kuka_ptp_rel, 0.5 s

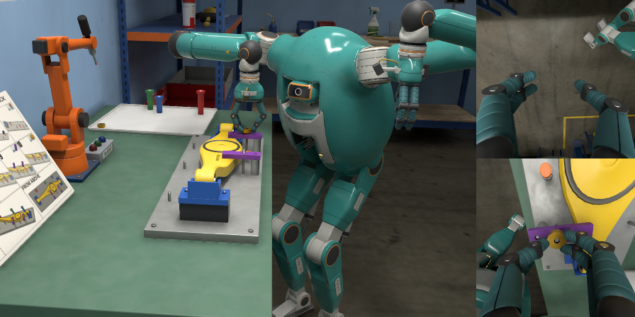R joints 110 46 -71 126 96 -91 149, 341 -33 901, -2 -1 -100, 71 -71 0, 17, tips 0 -18 145, 12 19 147, -12 14 145. L joints 117 131 -75 122 -65 102 -119, 296 463 1034, 0 -1 -100, -76 -65 1, 59, tips 0 39 145, 12 -38 147, -12 -38 147. Torso joints 403. Base. Camera 1324 1056 1330, -62 -71 -34, -76 65 3

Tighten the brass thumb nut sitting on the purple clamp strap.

R: PTP_REL {A1 0.30, A2 0.12, A3 0.32, A4 -0.01, A5 0.47, A6 -0.21, A7 -0.01}
R: GRIP(22.1)
R: SET_thumb({thumb_x 0.0, thumb_y -30.3, thumb_z 14.4})
R: SET_index({index_x 0.0, index_y 25.2, index_z 9.0})
R: SET_middle({middle_x 0.0, middle_y 20.3, middle_z 8.1})
L: PTP_REL {A1 0.05, A2 0.06, A3 0.05, A4 0.07, A5 0.03, A6 0.05, A7 0.04}
L: GRIP(60.5)
